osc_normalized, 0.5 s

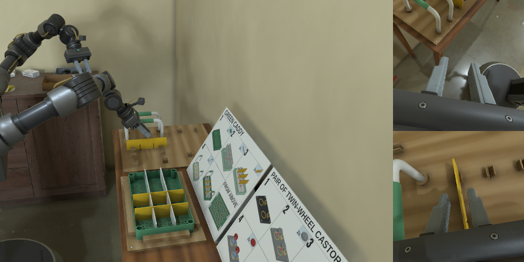R 681 -70 884, 63 -11 -77, -17 -99 0, 27. L 493 288 1062, 20 -69 -69, -96 -27 0, 31. Base. Camera 290 -1487 1606, 36 82 -44, 92 -39 3

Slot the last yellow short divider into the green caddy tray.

[0.000, 0.002, -0.195, 0.000, 0.000, 0.000, 0.51, 0.000, 0.000, 0.000, 0.000, 0.000, 0.000, 0.43, 0.000, 0.000, 0.000]
